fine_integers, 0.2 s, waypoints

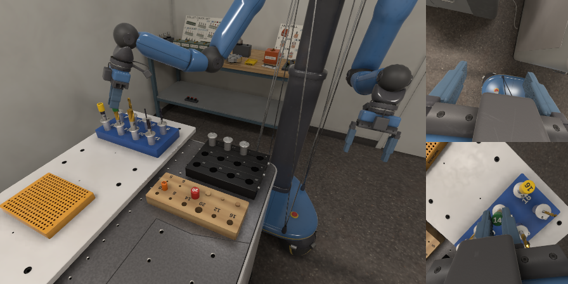R 568 -570 1083, 32 -22 -92, -59 -81 0, 18. L 377 240 1013, 37 0 -93, 1 -100 0, 94. Base. Camera 1068 40 1449, -73 -33 -60, -42 91 1
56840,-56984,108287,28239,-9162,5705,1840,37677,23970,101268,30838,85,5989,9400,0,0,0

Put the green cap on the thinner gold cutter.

56944,-57041,107752,28235,-9161,5708,41,37671,23995,101262,30835,86,5990,9400,-11,-6,0
